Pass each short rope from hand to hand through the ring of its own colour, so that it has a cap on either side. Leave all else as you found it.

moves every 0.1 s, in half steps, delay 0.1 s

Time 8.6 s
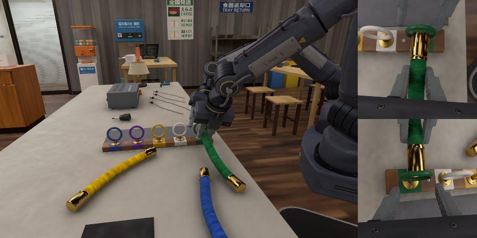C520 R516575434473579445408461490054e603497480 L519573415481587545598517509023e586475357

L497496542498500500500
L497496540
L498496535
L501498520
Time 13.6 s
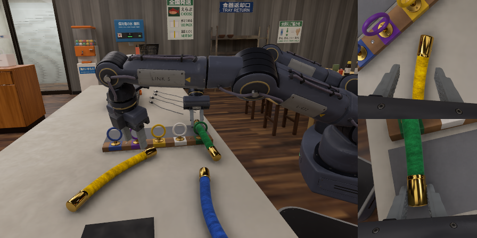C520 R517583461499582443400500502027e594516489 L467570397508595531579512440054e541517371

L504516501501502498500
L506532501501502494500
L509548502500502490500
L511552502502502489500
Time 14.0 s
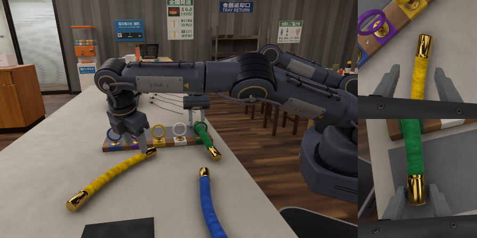C520 R517583461499582443400500502044e594516489 L468575397512594531579510439054e540519372

L509544502502502491500
L506528501501500494500
hold
L504502501
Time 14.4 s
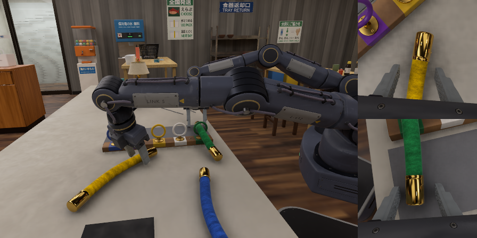C520 R517583461499582443400500502054e594516489 L469583397518593532579506439054e537527374

hold
hold
L504498499500500500460
L504496499500500500460
L504498501500500500460
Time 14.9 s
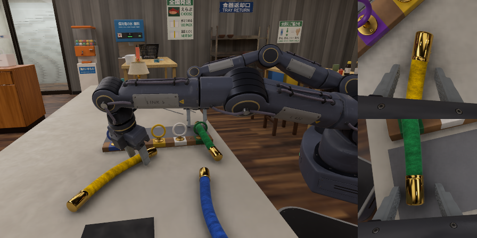C520 R517583461499582443400500502054e594516489 L469584397518593532579506439054e537527374

L504498501500500500460
L504498501500500500466
hold
R502492501 L504492501
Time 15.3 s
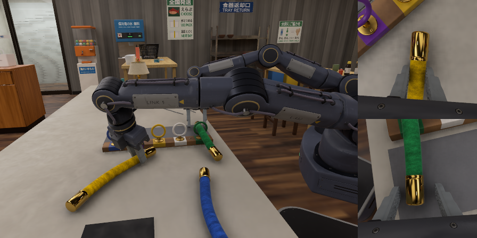C520 R517583461499582443400500502054e594516489 L469584397518593532579506439023e537527374

R504476507 L507472503500496502500
R501454512501500504500 L510456506503488503500
R488432509500500510500 L516450507506478507500
R472424494502500518500 L522458507506470509500
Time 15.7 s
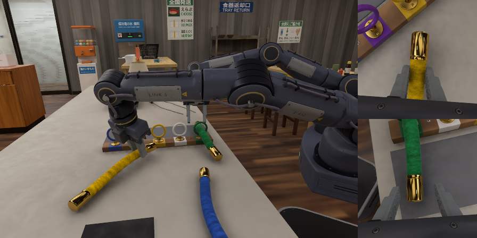C520 R516576463498582443400499502054e595514489 L470578398515593534582507443023e539522372

R454442472504500526500 L524472507509466510500e551426439
R442468456503500532500 L525488509511466510500
R436486447504498536500 L524496507508464508500
R434492448505500538500 L524494507508464508500
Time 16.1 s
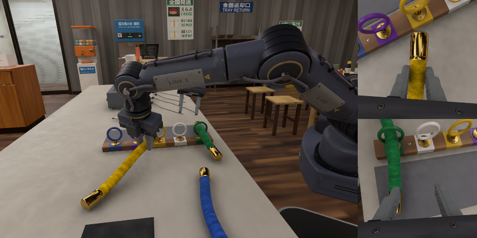C520 R506566456482581445402480501054e595512486 L474574399499591541593516466023e549507360

R436496447505500538500 L524494505508464508500
R437498449505500538500 L524496505509466510500
R436506447505500538500 L525496509509466510500
R439514449504500536500 L522496515508470508500
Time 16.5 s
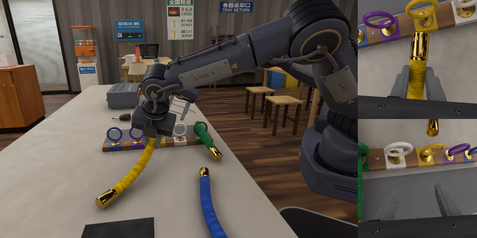C520 R492566445462576448411455499054e593514479 L479574401482588543597524492023e559496355

R444528443503500530500 L515496529505480505500
R452532443502500524500 L507496537502492501500
R471528453 L502496526
R486518468
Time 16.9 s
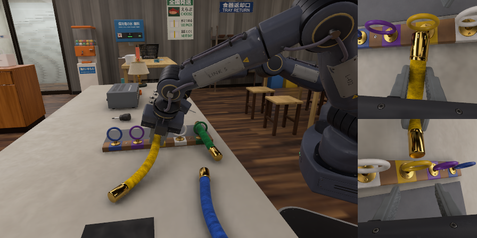C520 R481571433448569449421438498054e590522472 L481573406475586544596526504023e564490356

R497506486
hold
R502498500
L502498500500498500500
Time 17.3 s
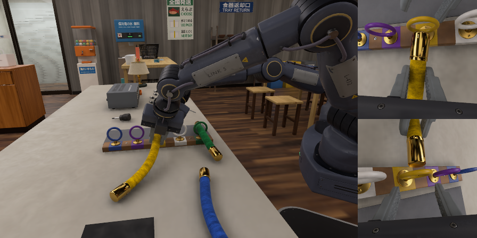C520 R479573431447568449422438498054e588527469 L481573407475586544596526504023e564490356

hold
R504498501
hold
hold
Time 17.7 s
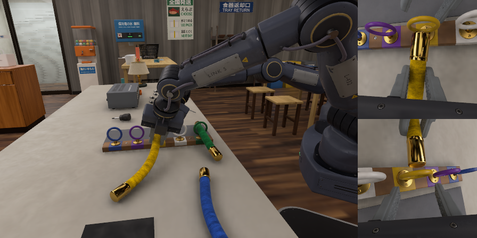C520 R479573430447568449422438498054e588527469 L481574406474586544596526505023e564490356

hold
R504498501501500504500 L504494501493498506500
R503498503501498506500 L505490503488494509500
R503496503499498506500 L506490517488494509500
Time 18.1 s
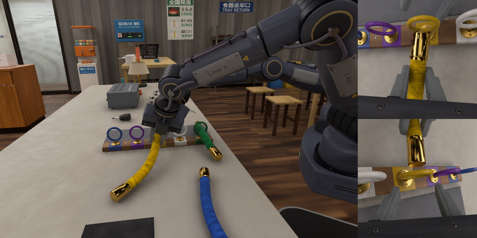C520 R479573430447568449423437498054e588526469 L481573406472587540596529505023e564490357

R503496503499498504500 L503494532491496506500
L502496545
L501496547
L500496545
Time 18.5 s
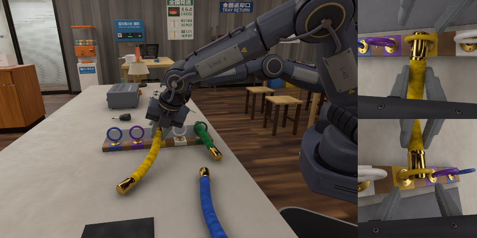C520 R479573431446566448424435497054e589525471 L481573414468588535595532506023e565487362

L499496541e485508516
L502498524e489508507
L502498508
hold
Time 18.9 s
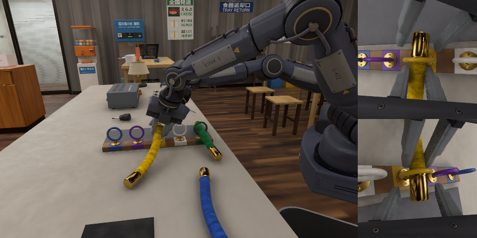C520 R479573431446566448424435497054e589525471 L481573420468588535595532506023e563488366

hold
hold
R502498501500500502460
R502498501500500502460
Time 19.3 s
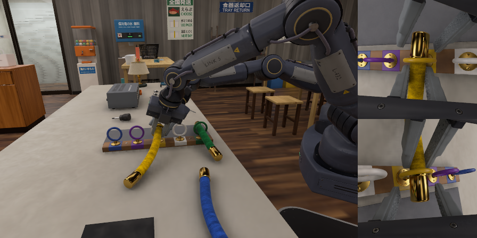C520 R479573431446566448424435497054e589525471 L481572420468588535595532506023e563488365

R504498501500500500460
hold
R504498499500500500460
L502496501
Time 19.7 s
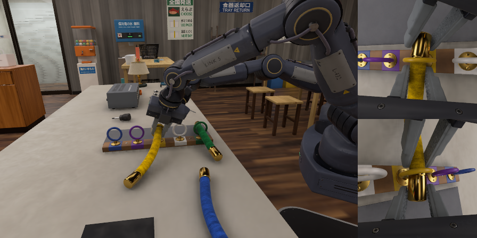C520 R479573431445566449424435497028e589525471 L481573420468588535595532506023e563488365

hold
hold
hold
hold
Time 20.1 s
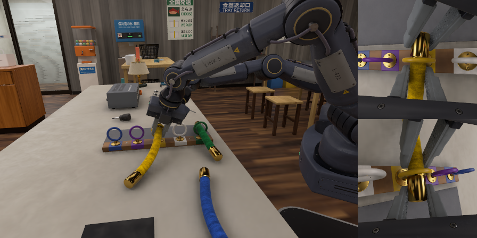C520 R479573431445566449424435497027e589525471 L481573420468588535595532506023e563488366

L500496502500500500531
hold
hold
hold
R502496501 L504498499
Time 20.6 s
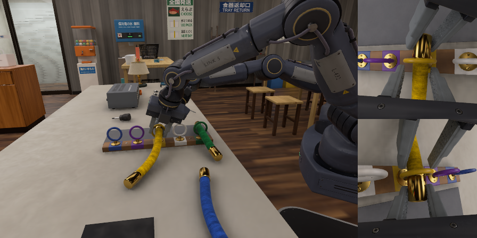C520 R479573431446566449424435497027e589525471 L481572420469588535595532506047e562488366

hold
R503498505498504499500 L506488499
R507498513494510493500 L509472494
R511498520492516485500 L518454479
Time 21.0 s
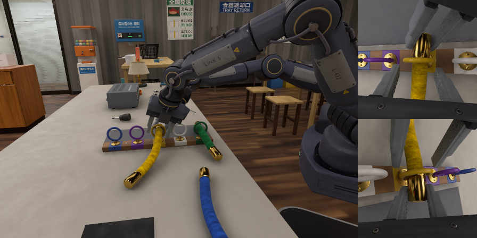C520 R479573431445566449424435498027e589525471 L481572420468588535595532506054e563487366

R514498525489522480500 L527448459501502496500
R517502527489526478500 L539460438502504491500
R517504527489528478500 L545484422503506487500
R518504526489528478500 L547504411503508485500
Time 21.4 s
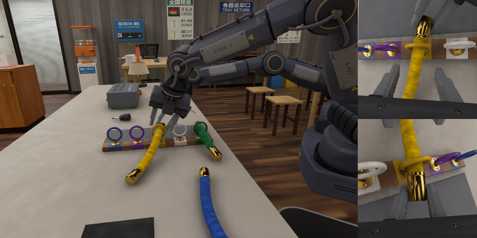C520 R481574436447570452417446514027e590521472 L486563412471589536596529505054e571483361

R522504524491526478500 L547512409505508485500
R524504523491526478500 L549514409505508485500
R528506522489526478500 L549514411505508485500
R530510522489526478500 L550514408503508485500e516506470
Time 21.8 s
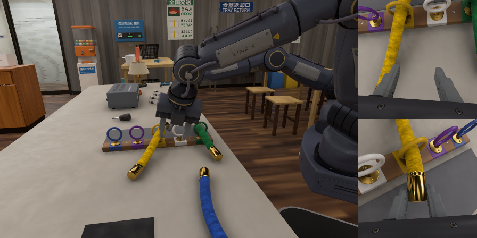C520 R485575441450575457414462534027e592517472 L495565393483590540598518500054e577481355

R529510520489526478500 L549514409503508485500
R531510517489526478500 L549514409503508485500
R533512517491526478500 L547514411503508485500
R535514517491526478500 L543512422503506487500
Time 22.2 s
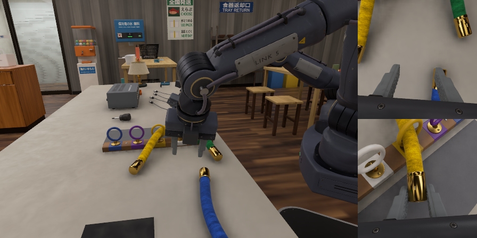C520 R491578445454579460418480553027e594512473 L505568374495590543600508495054e580482349

R534512515489526478500 L533508439502504489500
R530512514490524482500 L522506462503502493500
R523508509492518485500 L511502485501502496500
R516504507498510490500
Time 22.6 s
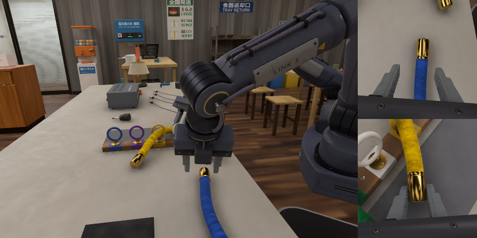C520 R497581448460583461427497569027e596508473 L512570360503589545600501492054e580484346

R509500502499504496500
hold
hold
hold
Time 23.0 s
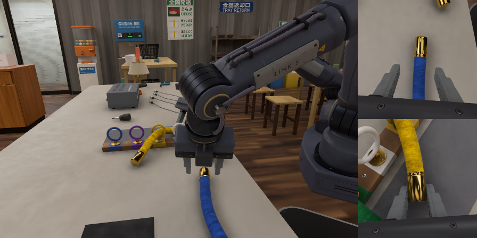C520 R499582449461584462431501572027e596507473 L512570360505589545600499491054e580484346

hold
R502498501500500500527 L504512501
L506530501
L508548500
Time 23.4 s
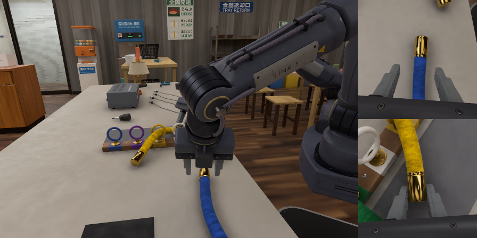C520 R499582449461584462431501572027e596507473 L513572360505589545600500491054e580484346

L510552500
L511546502
L507530503
L505514503
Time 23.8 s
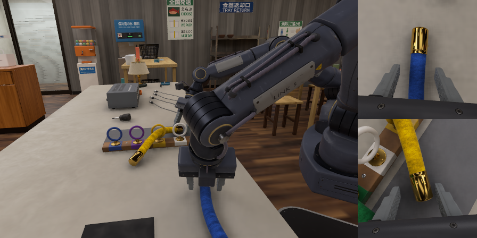C520 R499582449461584462431501572054e596507473 L514582360505589546600499491054e577487344

hold
L502498500
hold
L502498500500500502460
L502498501500500502460
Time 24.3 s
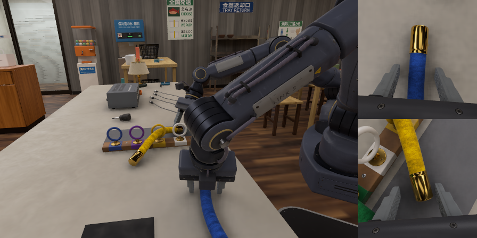C520 R499582449461584462431501572054e596507473 L514584360505589545600499491054e577488343

L502498501500500500460
hold
L502498500500500500460
L502496500498500500464
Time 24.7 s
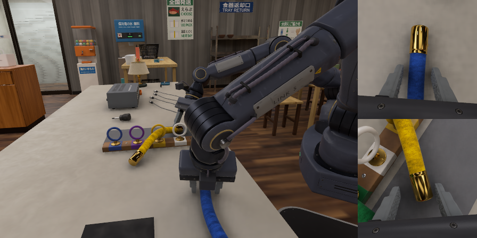C520 R499582449461584462431501572054e596507473 L514584360504589546600500491036e577488343

hold
hold
R502496501 L502494500
R505484503 L501474498501500504500
